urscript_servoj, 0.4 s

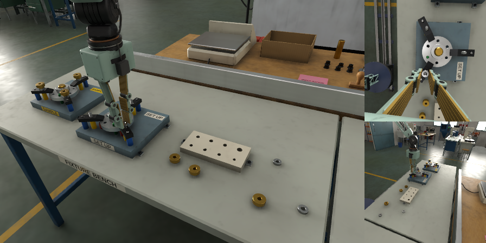R joints -24 42 99 0 40 -61, 762 321 118, 0 0 -100, 100 -10 0, 24. Torso joints 159. Base. Camera 287 -204 579, 69 43 -58, 50 -86 -5
servoj([-0.4135, 0.7307, 1.7207, -0.0001, 0.6949, -1.0618])
rq_move(221)
set_torso([0.159])
set_base([0.000, 0.000, 0.0000])

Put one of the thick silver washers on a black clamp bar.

servoj([-0.4134, 0.7461, 1.7268, 0.0003, 0.6719, -1.0622])
rq_move(235)
set_base([0.000, 0.000, -0.0001])
